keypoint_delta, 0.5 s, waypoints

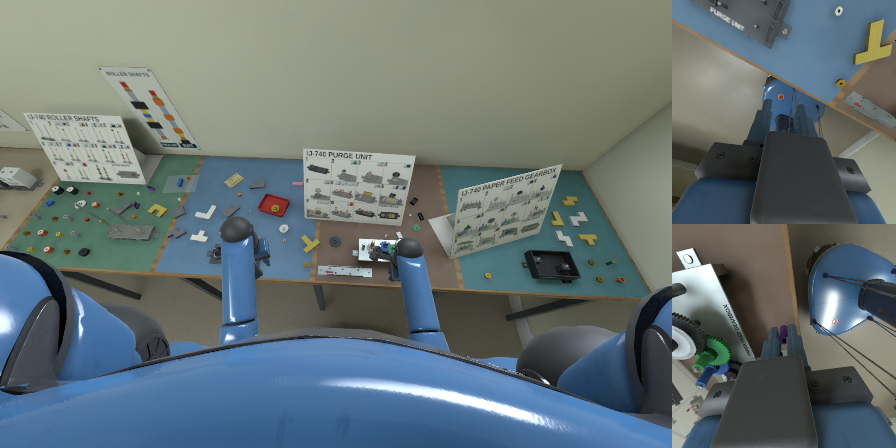R 207 867 280, 0 100 0, -5 0 -100, 13. L -249 766 290, 0 100 0, 97 0 25, 33. Base. Camera 1726, 0 87 50, 100 0 0

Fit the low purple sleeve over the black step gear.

R480418544499500489500500514 B500500500
